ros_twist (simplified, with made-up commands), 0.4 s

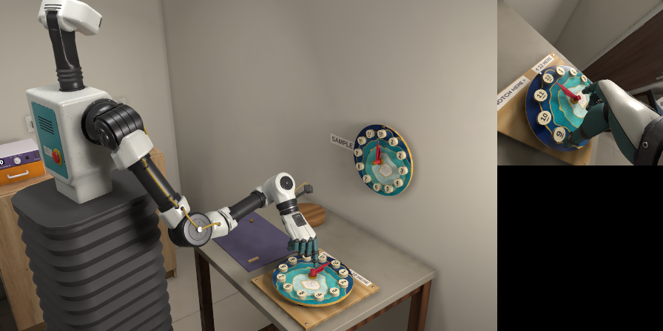R 374 -502 889, -8 2 -100, -19 -98 0, 71, tips 15 -12 123, 16 105 124, 6 44 77, -10 40 66, -22 39 60. Base. Camera -584 -1231 1729, 65 64 -41, 69 -72 -4

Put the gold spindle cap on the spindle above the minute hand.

twist: {linear: {x: 0.019, y: 0.044, z: 0.019}, angular: {x: 0.01, y: 0.00, z: 0.28}}
gripper: {position: 0.049}
thumb: {thumb_x: -0.001, thumb_y: 0.039, thumb_z: 0.002}
index: {index_x: -0.004, index_y: -0.046, index_z: -0.008}
middle: {middle_x: 0.000, middle_y: 0.000, middle_z: 0.000}
ring: {ring_x: 0.000, ring_y: 0.000, ring_z: 0.000}
little: {little_x: 0.000, little_y: 0.000, little_z: 0.000}
cmd_vel: {linear: {x: 0.000, y: 0.000}, angular: {z: 0.000}}
